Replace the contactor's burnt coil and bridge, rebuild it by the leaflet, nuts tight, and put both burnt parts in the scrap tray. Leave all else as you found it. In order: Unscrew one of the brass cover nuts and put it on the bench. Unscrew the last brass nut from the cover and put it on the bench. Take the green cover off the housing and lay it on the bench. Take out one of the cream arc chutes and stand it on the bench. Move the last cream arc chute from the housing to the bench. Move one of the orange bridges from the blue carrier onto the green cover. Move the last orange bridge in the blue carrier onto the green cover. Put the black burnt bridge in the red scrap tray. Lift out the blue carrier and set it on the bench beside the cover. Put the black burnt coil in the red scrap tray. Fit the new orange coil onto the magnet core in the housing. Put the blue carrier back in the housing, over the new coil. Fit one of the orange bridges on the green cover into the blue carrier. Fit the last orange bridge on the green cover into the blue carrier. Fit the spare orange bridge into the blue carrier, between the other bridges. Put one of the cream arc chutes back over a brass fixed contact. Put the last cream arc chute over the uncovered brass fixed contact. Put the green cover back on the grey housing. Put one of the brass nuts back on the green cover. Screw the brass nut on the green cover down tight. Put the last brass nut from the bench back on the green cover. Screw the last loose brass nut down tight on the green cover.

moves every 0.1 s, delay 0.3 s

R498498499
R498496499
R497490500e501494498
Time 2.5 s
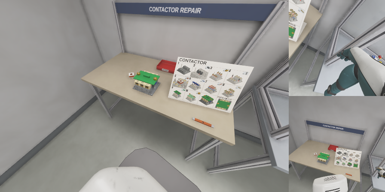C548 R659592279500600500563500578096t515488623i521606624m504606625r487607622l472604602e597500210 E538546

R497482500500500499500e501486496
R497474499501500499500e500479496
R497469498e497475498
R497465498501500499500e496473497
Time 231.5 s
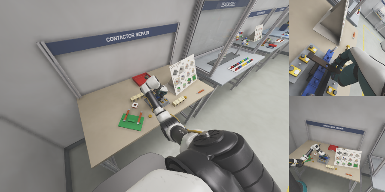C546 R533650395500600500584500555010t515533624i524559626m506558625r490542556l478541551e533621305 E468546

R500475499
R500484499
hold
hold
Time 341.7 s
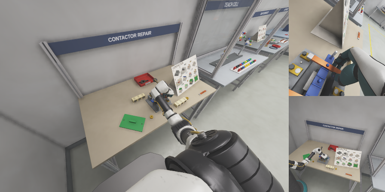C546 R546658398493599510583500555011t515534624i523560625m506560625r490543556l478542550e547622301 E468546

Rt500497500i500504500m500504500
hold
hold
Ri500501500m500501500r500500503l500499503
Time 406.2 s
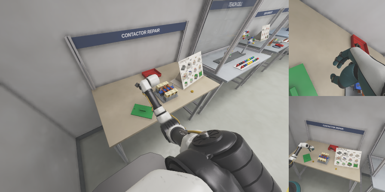C546 R500645396498600500474499596019t516532622i523566624m506565624r490540566l479539559e533622303 E468546

R494507471500519499500
R494507473500518499500l500500502
R494507477500518499500
R496509481500518499500
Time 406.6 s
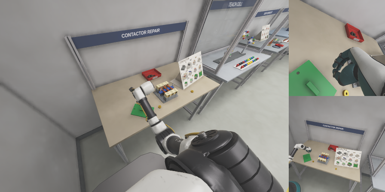C546 R498648385499600500500500600009t516538622i523562624m506562624r490540565l479539558e526628293 E468546

R497515484499512499500
R497522485
R497525489
R498523494
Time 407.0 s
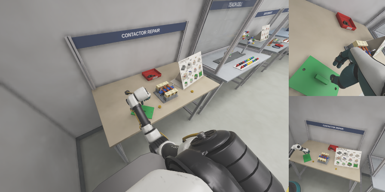C546 R496652377500600501524499597025t515526624i523567625m507567625r490540566l479539560e518631283 E468546

R499514497
hold
hold
hold
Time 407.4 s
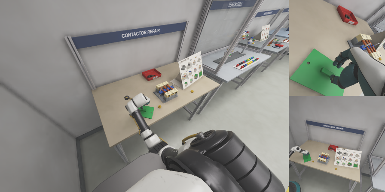C546 R496662374500600500526500597026t515526624i523567625m507567625r490540566l479539560e518633278 E468546

R500507499
R500516499501500500500
R500521499
R500518499
R500514500
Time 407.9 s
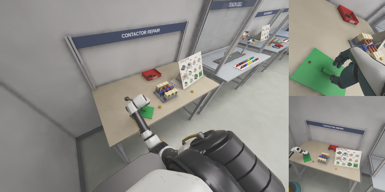C546 R496664374500600500526500597026t515526624i523567625m507567625r490540566l479539560e518633277 E468546

R500510499
R499504499
R499500499
hold
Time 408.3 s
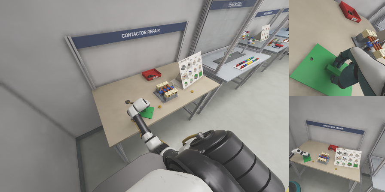C546 R496672374500600500526500597026t515526624i523567625m507567625r490540566l479539560e519634276 E468546

hold
Rt500504500i500496500m500495500
hold
Rt500504500i500496500m500495500
Rt500504500i500496500m500495500
Ri500496500m500495500
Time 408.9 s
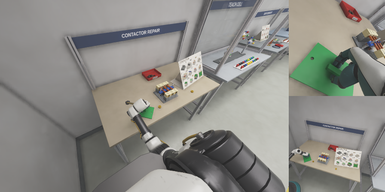C546 R496673374500600501526500597024t515527624i523566625m507566625r490540566l479539560e519634276 E468546

Rt500503500i500496500m500495500
Rt500499500m499500499
Rt501506498i500498499m499497498l500500499
Rt501513496i499496498m499494497r500500497l501500497
